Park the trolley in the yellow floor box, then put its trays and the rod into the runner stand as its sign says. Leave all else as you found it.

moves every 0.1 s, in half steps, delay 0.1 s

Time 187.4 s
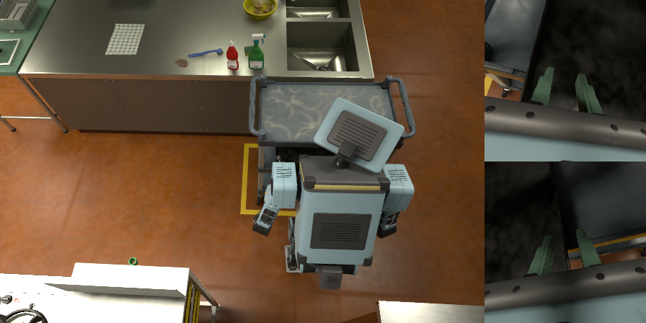C560 R634958507487568572598521498034e670930394 L548958508516568571598479498034e509928396

R478526590502500500500 L505522572504498500500
R487516585502500500500 L504514564
R496508586 L502506562
R500506588 L500502564
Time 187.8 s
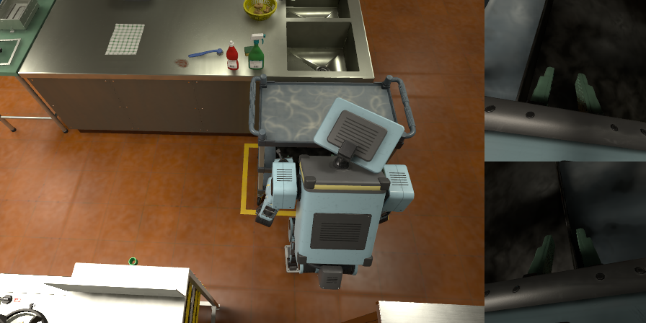C560 R630963526488567573598521498034e663933411 L549962523515567573598479499034e513931410

R502504588 L500500562
R502502588 L502500560
R502500588e500480586 L502500560
R502502588500498500500e498476586 L502500562
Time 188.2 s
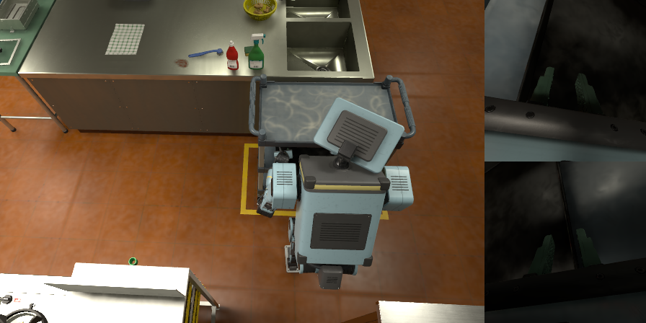C560 R630964546488567574598521497034e661931430 L549962537515567573598479498034e515931423

R502502588e491472585 L502500562
R499502582 L502500556
R501500552 L500500536
hold
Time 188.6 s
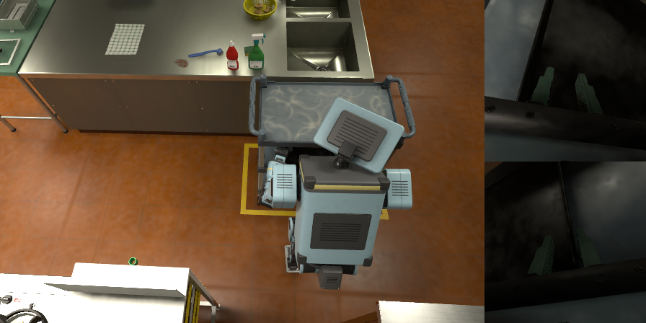C560 R631964564487567573598521498034e659925448 L549962550515567573598479499034e517930435

hold
hold
hold
hold
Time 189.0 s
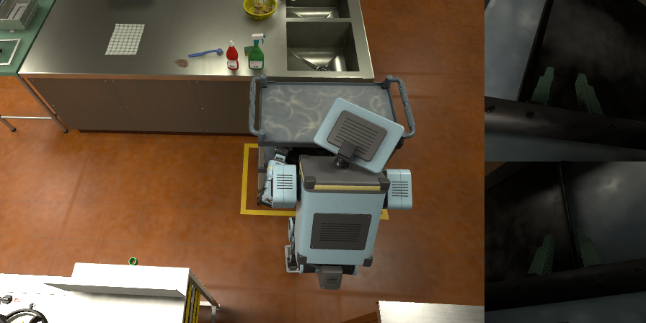C560 R631964564487567573598521498034e659924450 L549962550515567573598479498034e517929437

hold
R500502500
hold
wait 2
R496512500496500500500
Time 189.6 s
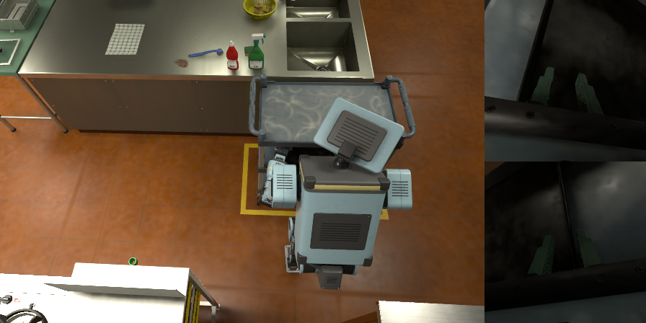C560 R631964564487567573598521498034e659924450 L549962550515567573598479499034e517929437

R496526500492498501500
R496532500490498501500
R496528500492498501500
R496516500
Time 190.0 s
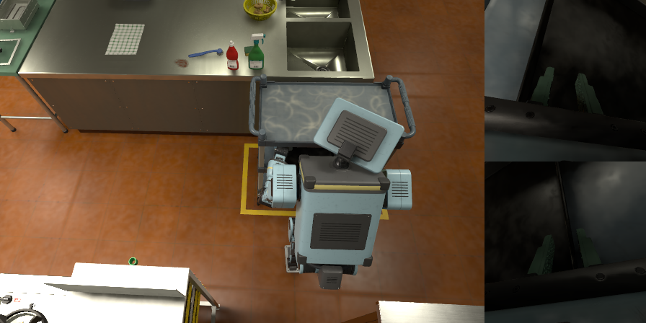C560 R630969564487570570598521498034e658923452 L549962550515567573598479499034e517929437

R498506498498500500500
hold
R500500500500500500466
hold
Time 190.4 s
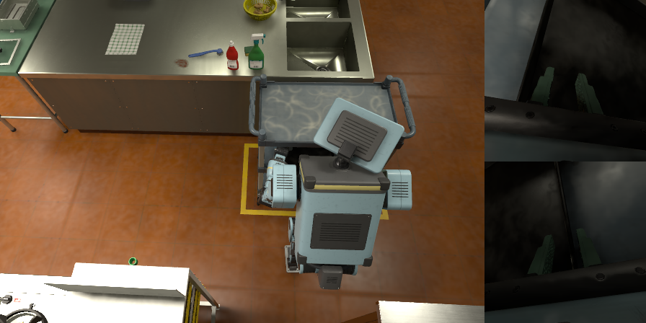C560 R630971564486571569598521498034e657922453 L549962550515567573598479499034e517929437

hold
R498498500500500500500
hold
hold
R516494499
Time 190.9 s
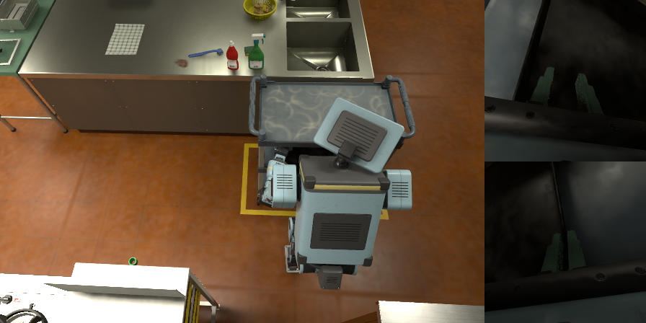C560 R630971564486571569598522498009e658922453 L549962550515567573598479499034e517929437

R532492500
R550494501
R554496500
R552500499
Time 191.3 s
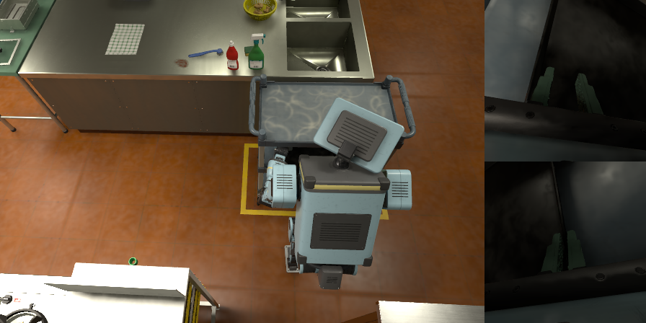C560 R635970564485571568597522498009e661922452 L549962550515567573598479499034e517929437

R542504499
R526504500
hold
hold
